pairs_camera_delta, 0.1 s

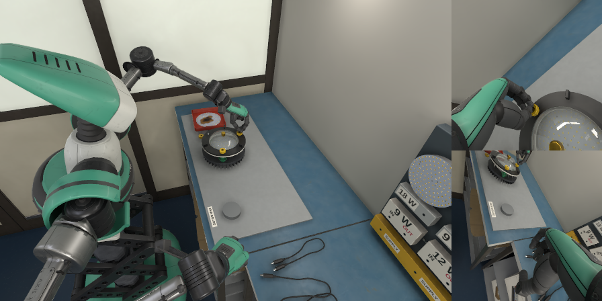R -4 289 650, 2 74 67, 50 -59 64, 30, tips 16 16 107, 16 78 107, 6 43 74, -10 40 66, -21 39 60. L 59 -93 1138, 2 73 68, -99 13 -11, 0, tips 16 -46 120, 23 -55 124, 5 -52 122, -10 -43 56, -22 -42 51. Base. Camera 1605, -1 -74 -67

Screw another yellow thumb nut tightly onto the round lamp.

R: position x=+0 y=+0 z=+0 grip=+1 thumb thumb_x=+0 thumb_y=-1 thumb_z=+1 index index_x=+0 index_y=+1 index_z=+0 middle middle_x=+0 middle_y=+0 middle_z=+0 little little_x=+0 little_y=+0 little_z=+0 | L: position x=+0 y=+0 z=+1 rotation rx=+0.0 ry=-0.1 rz=+0.0 grip=+6 thumb thumb_x=+0 thumb_y=+12 thumb_z=+3 index index_x=+1 index_y=-8 index_z=+1 middle middle_x=+1 middle_y=-10 middle_z=+3 ring ring_x=+0 ring_y=+1 ring_z=+4 little little_x=+0 little_y=+1 little_z=+2
